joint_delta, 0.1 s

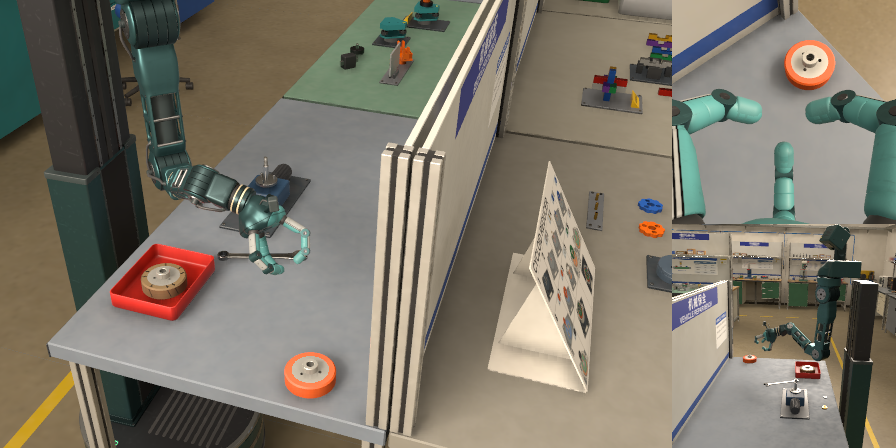R joints 47 -2 120 52 -61 97, 459 -257 164, 60 -40 -69, -79 -45 -42, 42, tips 0 -29 137, 25 14 137, -26 15 137. Torso joints 762. Base. Camera 854 -1369 1059, -21 80 -55, 96 27 2

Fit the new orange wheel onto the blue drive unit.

R493623422423443622501t500500500i500500500m500500500 B500500500
